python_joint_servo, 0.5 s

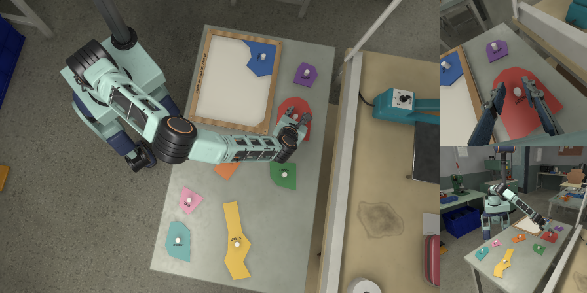R joints -3 71 44 76 7 40 85, 484 474 65, -25 67 -70, 94 35 0, 39. Torso joints 375. Camera 570 21 1164, -15 13 -98, 63 78 1
arm.servo_j([-0.060, 1.237, 0.771, 1.320, 0.122, 0.695, 1.486])
arm.gripper.move(0.039)
torso.move(0.375)

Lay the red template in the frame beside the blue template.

arm.servo_j([-0.066, 1.313, 0.778, 1.276, 0.080, 0.682, 1.476])
